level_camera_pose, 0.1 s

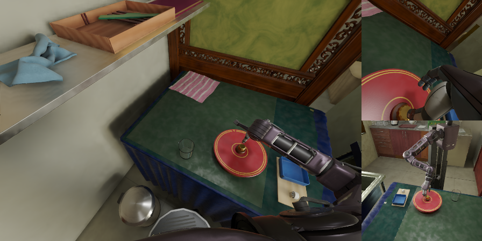R 317 566 342, -9 100 3, 75 5 66, 45, tips 13 10 104, 20 68 105, 5 69 105, -9 33 55, -18 33 50. Base. Camera 725, 0 78 62, 100 0 0
R579641336491600503575505566045t500500500i500500500m500500500r500500500l500500500 B500500500

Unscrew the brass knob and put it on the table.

R578642333495600501575503566046t500499500r500501499l500500499
